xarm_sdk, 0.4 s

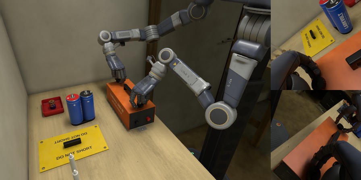R 498 -188 128, 1 0 -100, -49 87 0, 35, tips 15 22 124, 24 72 126, 6 72 126, -10 40 66, -21 39 60. L 421 57 129, 0 -1 -100, -95 -33 0, 35, tips 15 -22 124, 23 -72 125, 6 -72 125, -10 -40 65, -21 -39 60. Base. Camera 566 731 611, -15 -84 -51, -99 16 3
right.set_servo_cartesian([497.6, -187.6, 128.4, -179.8, 0.3, -150.6])
right.set_gripper_position(313)
right.move_thumb(14.5, 21.5, 124.4)
right.move_index(24.2, 71.9, 125.6)
right.move_middle(5.7, 71.9, 125.7)
right.move_ring(-9.8, 40.2, 66.1)
right.move_little(-21.0, 39.0, 59.5)
left.set_servo_cartesian([421.2, 57.3, 129.4, 179.9, -0.6, -70.9])
left.set_gripper_position(313)
left.move_thumb(15.0, -21.7, 124.4)
left.move_index(23.4, -72.1, 125.2)
left.move_middle(6.5, -72.0, 125.2)
left.move_ring(-10.0, -40.1, 64.9)
left.move_little(-21.4, -38.7, 59.6)
base.move(0.0, 0.0, 0.0)

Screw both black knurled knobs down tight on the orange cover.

right.set_servo_cartesian([498.6, -186.3, 129.1, -180.0, 0.3, -134.7])
right.set_gripper_position(309)
right.move_thumb(14.4, 21.5, 124.4)
right.move_index(24.1, 72.5, 125.6)
right.move_middle(6.7, 71.9, 125.7)
right.move_ring(-9.8, 40.3, 65.7)
right.move_little(-20.8, 39.0, 59.7)
left.set_servo_cartesian([420.8, 57.2, 129.5, 180.2, 0.1, -54.6])
left.set_gripper_position(310)
left.move_thumb(15.2, -21.2, 124.4)
left.move_index(23.4, -72.2, 125.2)
left.move_middle(6.5, -72.1, 125.1)
left.move_ring(-10.0, -40.2, 66.3)
left.move_little(-21.1, -38.8, 58.7)
base.move(-0.1, 0.0, 0.0)
